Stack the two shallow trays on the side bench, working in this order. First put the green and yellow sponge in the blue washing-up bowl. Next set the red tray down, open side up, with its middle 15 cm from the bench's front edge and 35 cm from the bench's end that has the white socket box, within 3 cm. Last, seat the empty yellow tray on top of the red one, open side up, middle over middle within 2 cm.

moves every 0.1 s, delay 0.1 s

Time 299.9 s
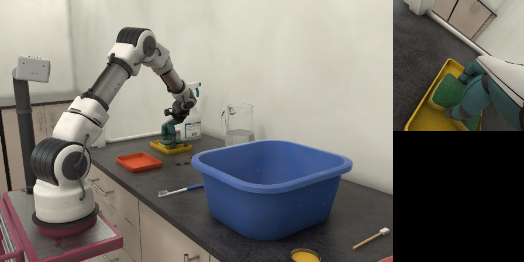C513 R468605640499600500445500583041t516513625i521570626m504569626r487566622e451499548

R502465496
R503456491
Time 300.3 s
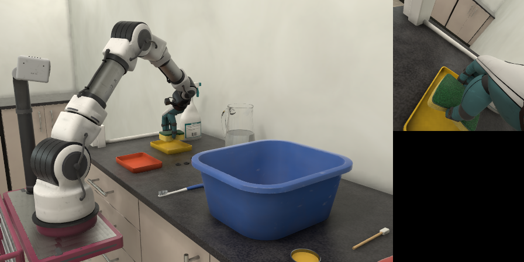C513 R470587637499600500446500584042t516513625i521571626m504569626r487566622e447492541

R516460467500506500500e487477471
R519468462500508500500t499507499
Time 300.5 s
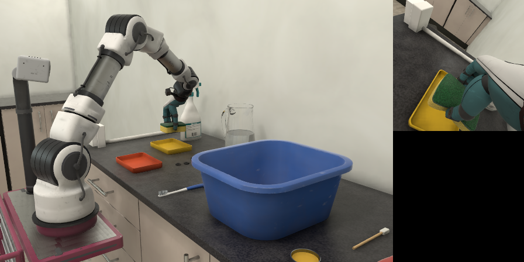C513 R473580632500600500448500585043t516512625i521571626m504569626r487566622e444487535

R522475457500509500500
R524480454500509500500
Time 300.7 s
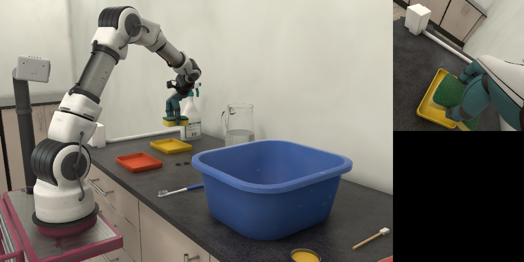C513 R477574623500600501454499589043t516512625i521571626m504569626r487566622e442483527

R524484454499509500500
R523486454499510500500
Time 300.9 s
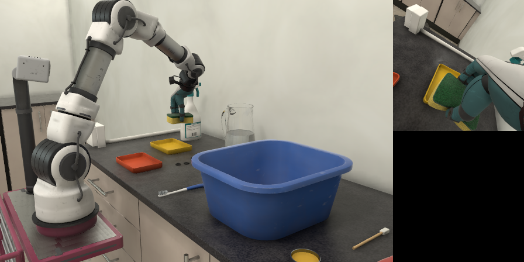C513 R482570613500600501460499592043t516512624i521571626m504569626r487566622e440480521

R524485453500510499500
R524485453500510499500
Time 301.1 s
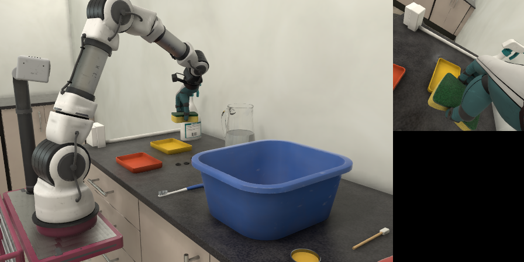C513 R489566600500600501469499595043t516512624i521571626m504569626r487566622e437477515

R523487454499510500500
R523488454499510500500
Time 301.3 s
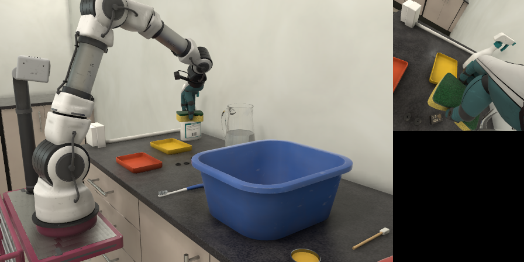C513 R494564590500600501476499597043t516512624i521571626m504569626r487566622e435475509

R524488453499510500500
R524489453500509500500
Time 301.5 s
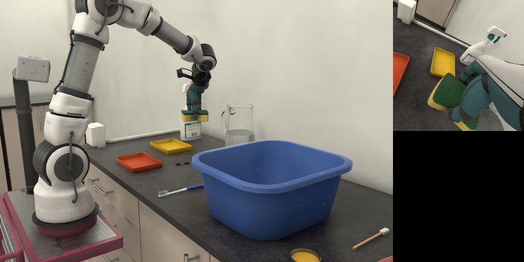C513 R498562582500600500482500598043t516512624i521571626m504569626r487566622e433473505

R524490453500509500500
R524491453499510500500
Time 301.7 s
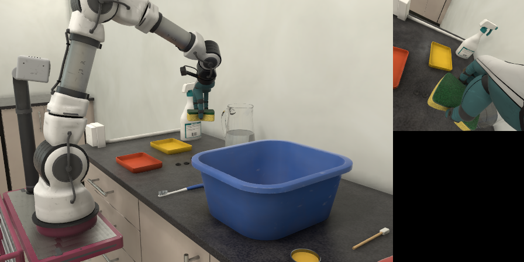C513 R503560572500600501489499599043t516512624i521571626m504569626r487566622e432473502

R524492452499510500500
R523494454499510499500
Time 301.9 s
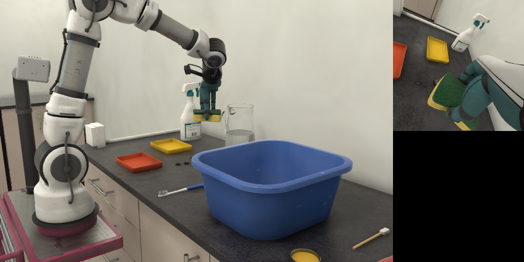C513 R509558561500600500497500600043t516512624i521571626m504569626r487566622e431472499

R524494453500510499500
R524495452500510500500
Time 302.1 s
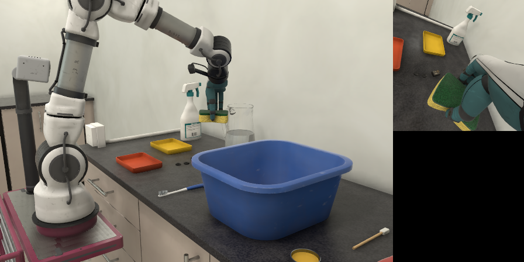C513 R514557551500600500504500600043t516512624i521571626m504569626r487566622e431472497

R524497452499510500500
R524498454499509500500
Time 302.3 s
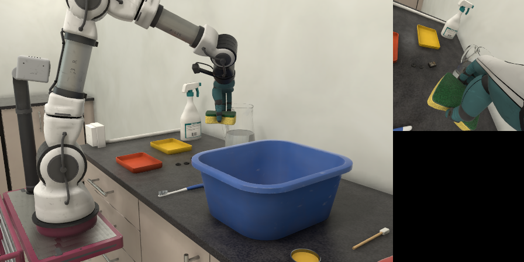C513 R520557540500600501512499599043t516512624i521571626m504569626r487566622e432472495

R524499453500509500500
R525500452500510499500
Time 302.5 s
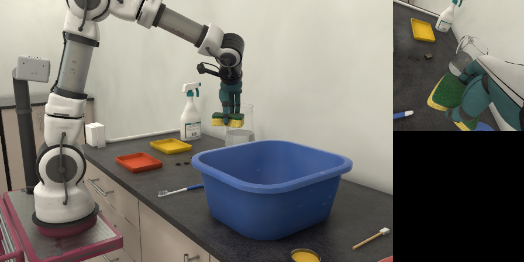C513 R525557530500600500518500598043t516512624i521571626m504569626r487566622e435473494

R524501453499510499500
R524501453499510500500e517505499
